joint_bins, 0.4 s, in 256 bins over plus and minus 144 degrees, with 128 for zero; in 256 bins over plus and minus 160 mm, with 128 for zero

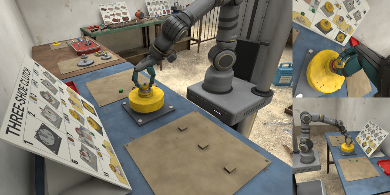R joints 31 -4 39 114 -32 45 61, 475 3 103, 1 0 -100, 82 -57 0, 24, tips 7 20 104, 20 56 105, 5 58 105. Torso joints 368. Base. Camera 731 495 405, -39 -75 -54, -86 51 -8

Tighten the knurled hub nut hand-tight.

128 128 128 127 128 129 127 102 125 117 129 129 135 129 128 135 129 128 128 128 128
